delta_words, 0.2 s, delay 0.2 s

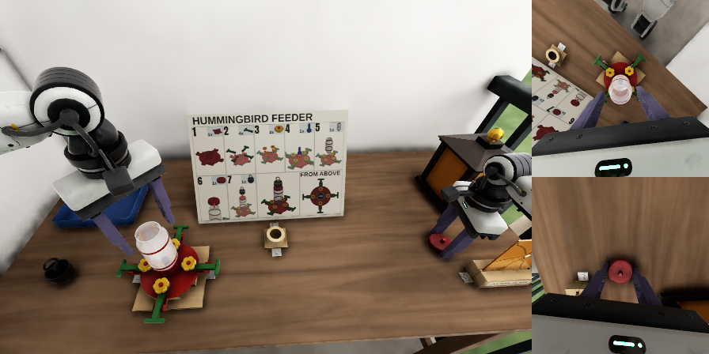R 462 566 338, 0 100 0, 11 0 99, 55. L -220 387 255, 0 100 0, -64 0 -77, 76. Base. Head -4 44. Camera 1340, 0 69 72, 100 0 0

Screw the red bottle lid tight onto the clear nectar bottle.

R tipaway 0 close 4 L left 5 up 35 away 23 tipnear 3 ccw 12 tipright 5 B500500500 E500500
